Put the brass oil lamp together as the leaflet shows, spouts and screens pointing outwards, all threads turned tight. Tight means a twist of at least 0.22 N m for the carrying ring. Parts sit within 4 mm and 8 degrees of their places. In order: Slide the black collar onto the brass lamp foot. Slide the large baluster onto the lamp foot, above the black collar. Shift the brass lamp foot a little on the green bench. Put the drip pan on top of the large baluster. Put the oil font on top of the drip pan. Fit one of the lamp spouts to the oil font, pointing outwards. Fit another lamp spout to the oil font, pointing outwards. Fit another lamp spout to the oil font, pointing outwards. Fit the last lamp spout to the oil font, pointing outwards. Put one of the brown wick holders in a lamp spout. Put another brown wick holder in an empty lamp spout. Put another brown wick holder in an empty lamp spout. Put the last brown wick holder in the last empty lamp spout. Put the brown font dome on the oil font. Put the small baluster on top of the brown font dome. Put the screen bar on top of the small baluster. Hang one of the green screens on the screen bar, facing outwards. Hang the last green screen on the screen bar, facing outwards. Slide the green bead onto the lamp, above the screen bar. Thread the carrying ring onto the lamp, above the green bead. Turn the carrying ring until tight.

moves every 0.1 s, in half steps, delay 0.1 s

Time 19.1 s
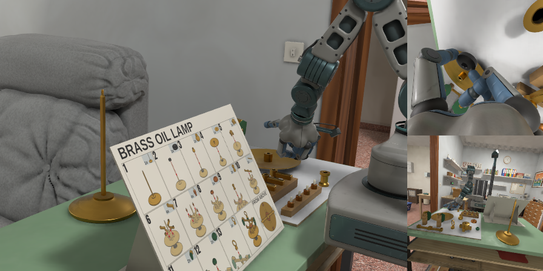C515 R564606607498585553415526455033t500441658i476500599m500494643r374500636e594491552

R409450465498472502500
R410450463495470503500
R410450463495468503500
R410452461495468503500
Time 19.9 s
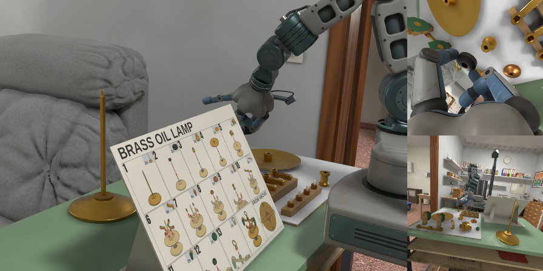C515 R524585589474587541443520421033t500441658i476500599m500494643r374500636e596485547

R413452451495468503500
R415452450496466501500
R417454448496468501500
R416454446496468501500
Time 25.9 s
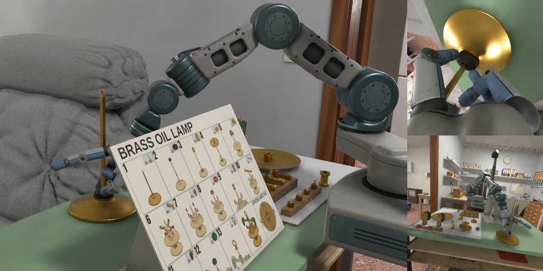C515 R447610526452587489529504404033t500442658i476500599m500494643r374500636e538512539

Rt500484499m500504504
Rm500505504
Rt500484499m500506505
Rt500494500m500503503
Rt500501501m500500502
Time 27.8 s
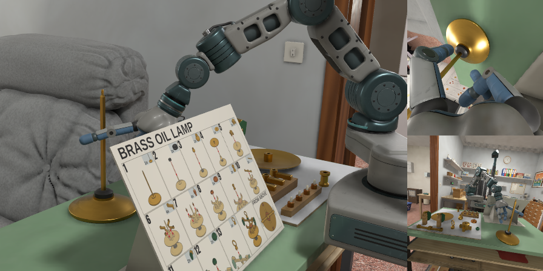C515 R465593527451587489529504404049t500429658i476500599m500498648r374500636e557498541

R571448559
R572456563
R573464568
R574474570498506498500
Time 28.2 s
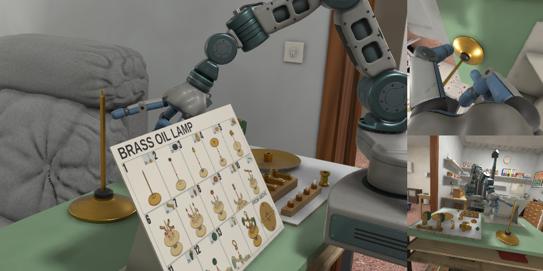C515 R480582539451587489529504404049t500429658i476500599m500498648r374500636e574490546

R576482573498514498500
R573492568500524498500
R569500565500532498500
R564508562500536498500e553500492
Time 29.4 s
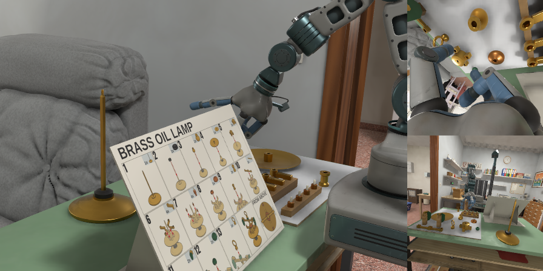C515 R521590580455587520466504406049t500429658i476500599m500498648r374500636e601486548

R535550535502518500500
R523542524502510500500
R515530514
R509516506500502498500
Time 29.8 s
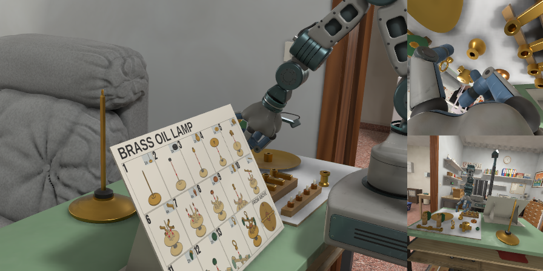C515 R529600588458587527452504412049t500429658i476500599m500498648r374500636e598488551

hold
R498500500
hold
Rt500513500m500511507
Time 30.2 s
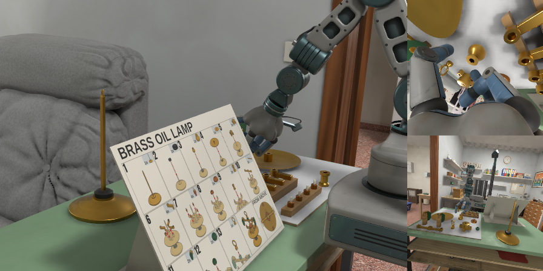C515 R530602589459587527452505413049t500429658i476500599m500498648r374500636e596489552

Rm500513507
Rm500512506
Rm500511504
Rm500509503
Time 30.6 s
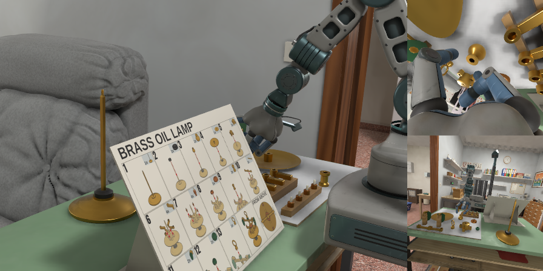C515 R530602589459587527452505413048t500442658i476500599m500509655r374500636e596489552

hold
hold
hold
hold
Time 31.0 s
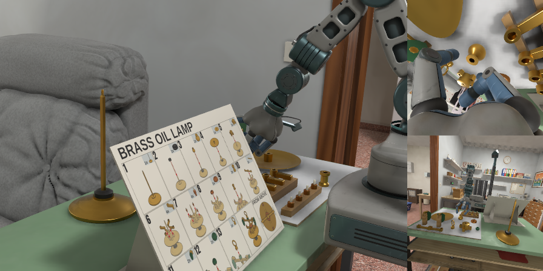C515 R530602589459587527452505413056t500442658i476500599m500518657r374500636e596489552

hold
R500512500e498508500
R502526500
R502542500
R500550502
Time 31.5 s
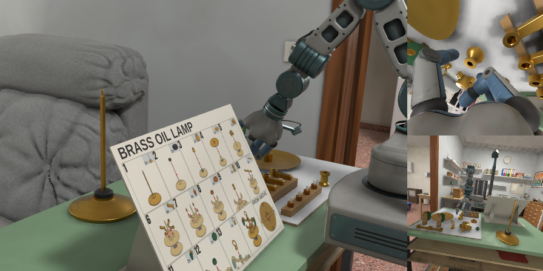C515 R530608589459587527452505413056t500442658i476500599m500518657r374500636e593492553

R500544500
R500528498
R500514498
R500504500
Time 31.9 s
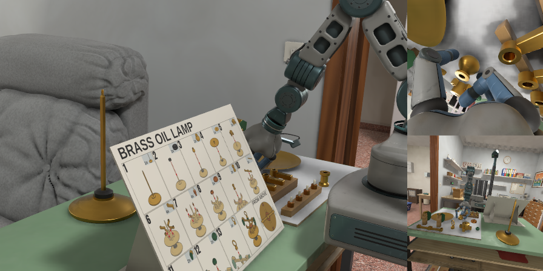C515 R530614589459587527452505413056t500442658i476500599m500518657r374500636e589495555

hold
hold
Rt500506500m500488494
hold
Rm500488494
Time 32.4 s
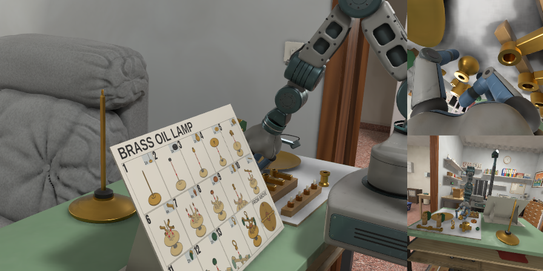C515 R530615589459587527452505413053t500444658i476500599m500515656r374500636e588495555

Rm500489493
Rt500503500m500489493
Rt500505500m500489493
Rt500508499m500489493
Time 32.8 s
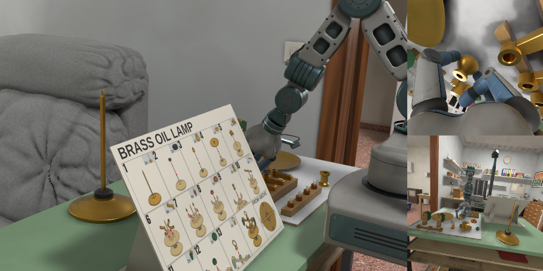C515 R530615589459587527452505413040t500446658i476500599m500505651r374500636e588495555

Rt500510498m500489492
Rt500513498
Rt500515497
hold
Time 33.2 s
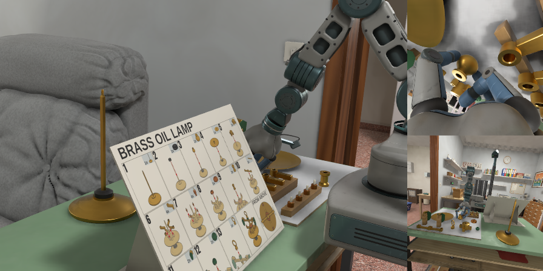C515 R530615589459587527452505413039t500446658i476500599m500504651r374500636e588495555

hold
R500488500
R498472500
R489452493500498500500
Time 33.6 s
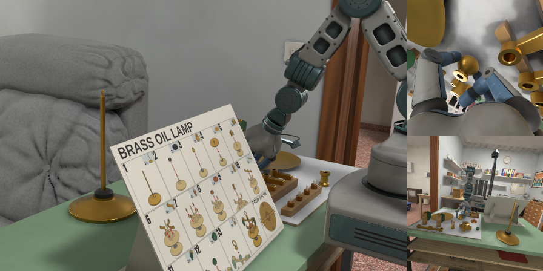C515 R530614589459587527452505413039t500448657i476500599m500506651r374500636e589495555

R479438485
R463426473500494500500
R447422461500490500500
R436424455500486500500
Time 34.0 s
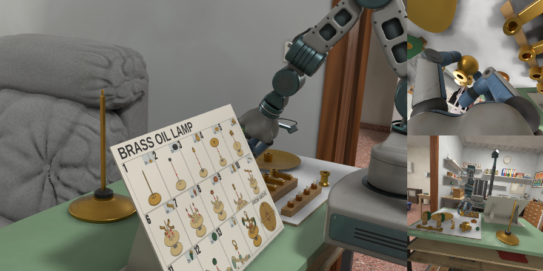C515 R525601585458587526453504412039t500448657i476500599m500506651r374500636e595489551

R431428451500482500500
R429430451500480500500
R427432451500480500500
R428436449500482500500
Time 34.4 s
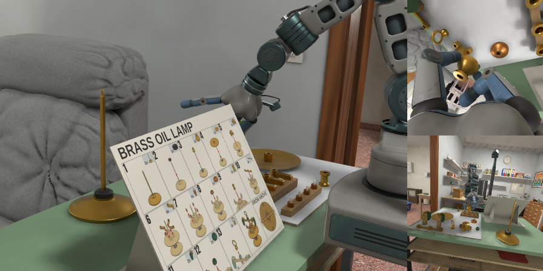C515 R511585575455587521465504407039t500448657i476500599m500506651r374500636e596486547

R426438448500482500500
R426440448500480500500
R424440446500480500500
R424442446500480500500
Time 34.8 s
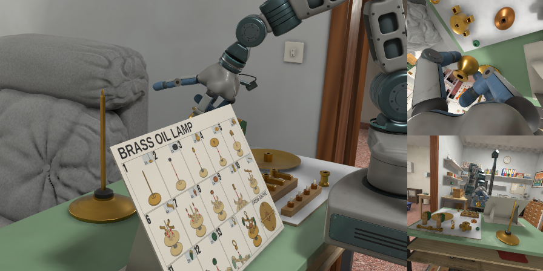C515 R493570562453587514480504402039t500448657i476500599m500506651r374500636e589485546

R422442445500480502500e453512491
R422444445500480502500
R424444446500482502500
R422446445502482500500
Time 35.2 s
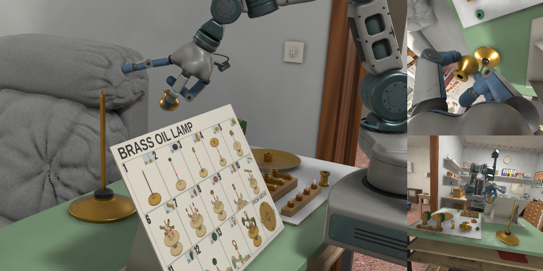C515 R479559551452587507493504400039t500448657i476500599m500506651r374500636e581487545

R422448445502480500500
R422448445500482502500
R422450445500486502500
R428458449500490502500
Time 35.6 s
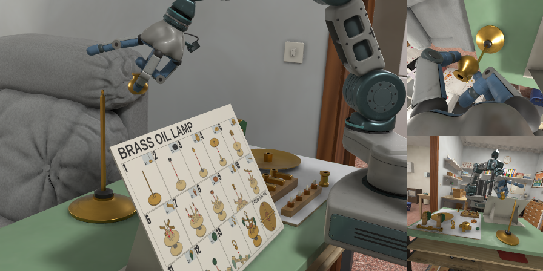C515 R462548539451587500507504400039t500448657i476500599m500506651r374500636e566489542

R438468455
R456480469
R472492479
R486498491
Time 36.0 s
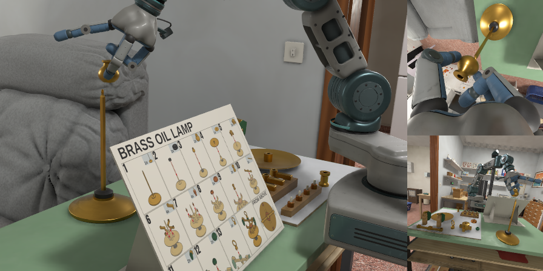C515 R449541529451587498511504401039t500448657i476500599m500506651r374500636e552492537

hold
R500498500
R502498500500498500500
hold
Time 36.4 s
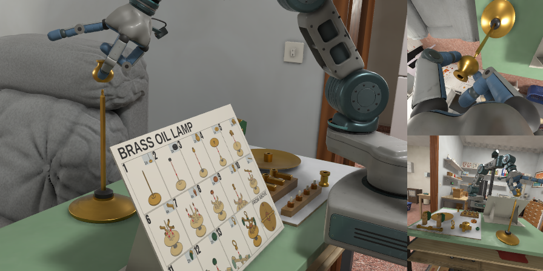C515 R447541528450587498511504401039t500448657i476500599m500506651r374500636e551493536

hold
hold
hold
R500502498502500500500
R498506498504502501500
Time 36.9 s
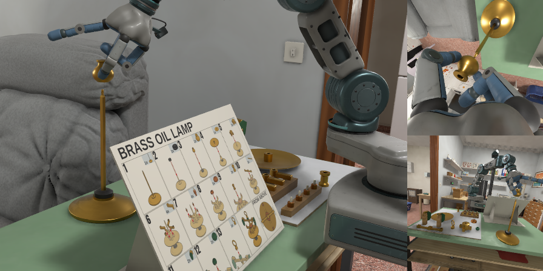C515 R447541528451587498512504401039t500448657i476500599m500506651r374500636e551493537

R499508496504502501500
R498510498504502501500
R500510498504500501500
R500510498
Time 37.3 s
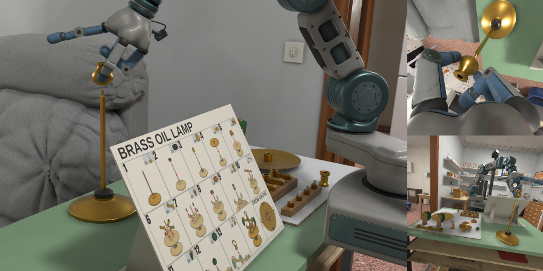C515 R447543528450587500511507401039t500448657i476500599m500506651r374500636e551493535

R500510500502500500500
R502512500
R500512500
R500510500
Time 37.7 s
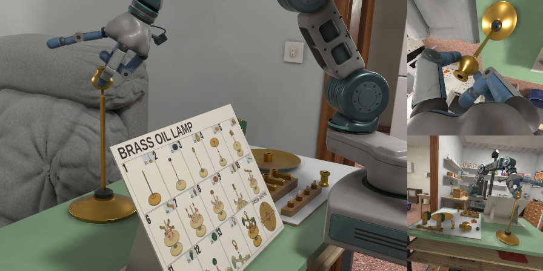C515 R447546527450587501511508401039t500448657i476500599m500506651r374500636e551493535

R500510500502500500500
R500510498
R500510498e502508500
R502510500
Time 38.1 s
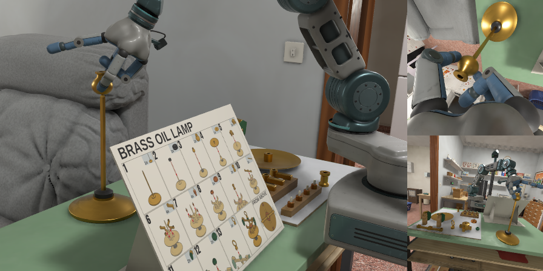C515 R447548527450586502511509401039t500448657i476500599m500506651r374500636e551493535

R502510500
R500510498
R500510498
R500508500
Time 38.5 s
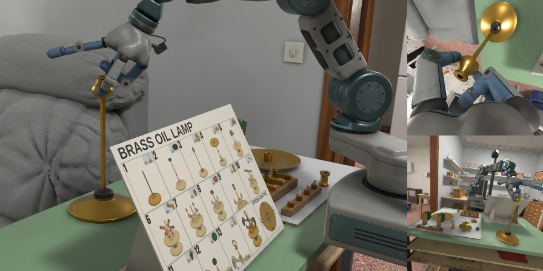C515 R447551527450586502511509401039t500448657i476500599m500506651r374500636e551494535

hold
R500502500
hold
hold
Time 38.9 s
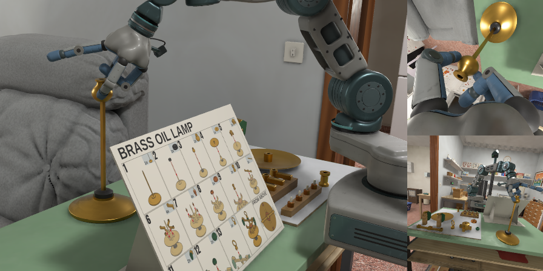C515 R447552527450586502511509401039t500448657i476500599m500506651r374500636e551495535

R500510500500500502500
R502522502499500504500
R503540503497492503500
R503554503496482501500
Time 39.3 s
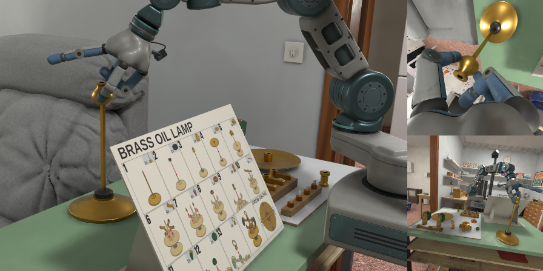C515 R447555527448586501512508401039t500448657i476500599m500506651r374500636e552495536

R505568503496476499500
R505576503496472499500
R505584503498470500500
R505584505500470502500
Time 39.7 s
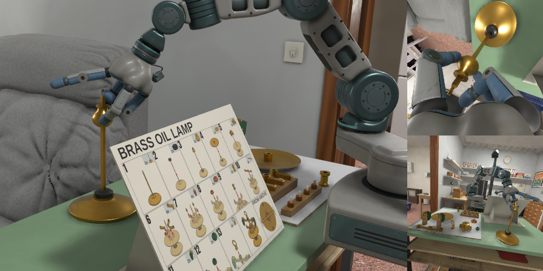C515 R447568528449586491527506404039t500448657i476500599m500506651r374500636e551498540

R505584505500470502500e482538525
R505584503498470500500
R505582505498474500500
R505578505500478500500
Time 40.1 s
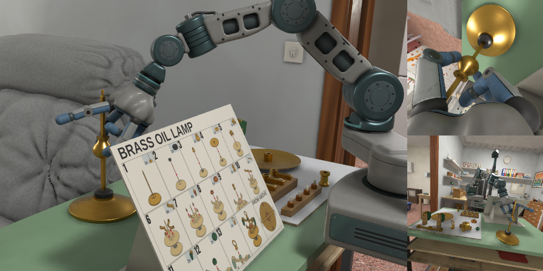C515 R449589528453586479550506413039t500448657i476500599m500506651r374500636e545507546

R503566503500484500500
R502552500500490500500
R502534500
R502520500500498500500
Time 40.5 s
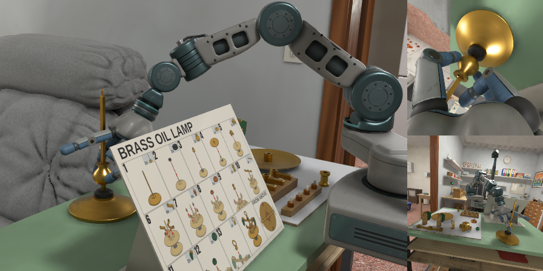C515 R449602528456586474558506419039t500448657i476500599m500506651r374500636e541512548

hold
R500502500
hold
hold
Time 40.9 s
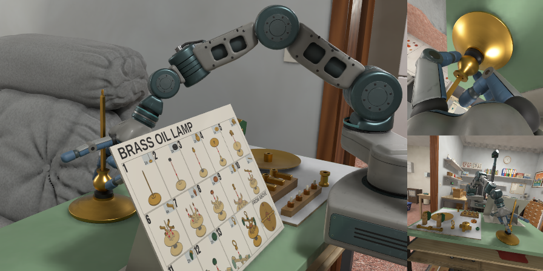C515 R449604529456586473559505420039t500448657i476500599m500506651r374500636e541513548

R502500500
R508500500
R513500499
R515500497
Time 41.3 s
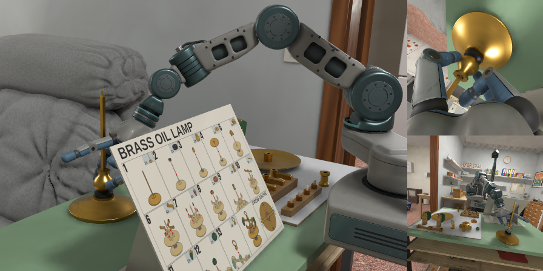C515 R450604529456586473559506420039t500448657i476500599m500506651r374500636e541513548

R517500496t500501501
R519500496
R521500499t500506501
R518502500t500513499
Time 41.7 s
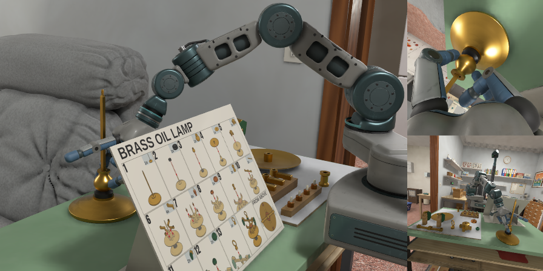C515 R452604528455585473559506420039t500442658i476500599m500501648r374500636e543512548

R514502491t500517497
R513502487t500517496m500498499
R510502484t500517496m500499499
R504500482t500514496
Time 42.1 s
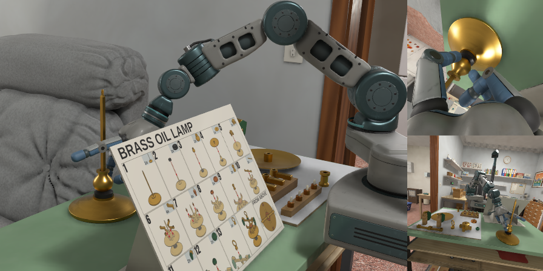C515 R455604530455586475558506419025t500450657i476500599m500494643r374500636e545511548

Rt500510498
R500500498500500500500t500505500 B500500500
Rt500500502
Rt500494503
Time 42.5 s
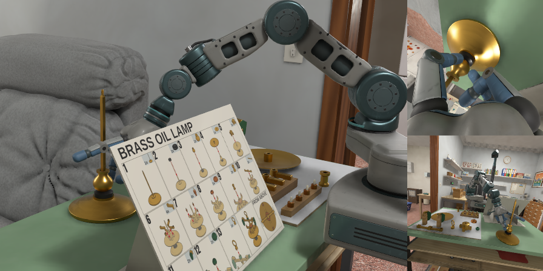C515 R455605531455586475556506418019t500455656i476500599m500493642r374500636e545511548

Rt500488503
Rt500487501
R500498500t500490499
R508494508t500499498
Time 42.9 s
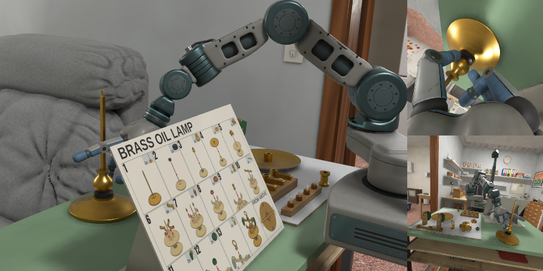C515 R455605530455586475557506418030t500443659i476500599m500493642r374500636e545511548

R520486513t500506499
R531472515t500508499
R542454516t500506500
R550438513503498497500
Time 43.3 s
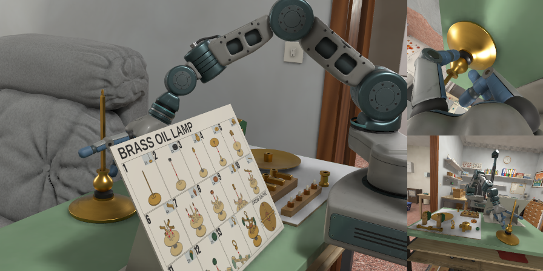C515 R459601532455586475557506418028t500445658i476500599m500493642r374500636e549508549

R551430510504492491500
R537440506508486483500
R520454504514482476500
R506460501516480473500
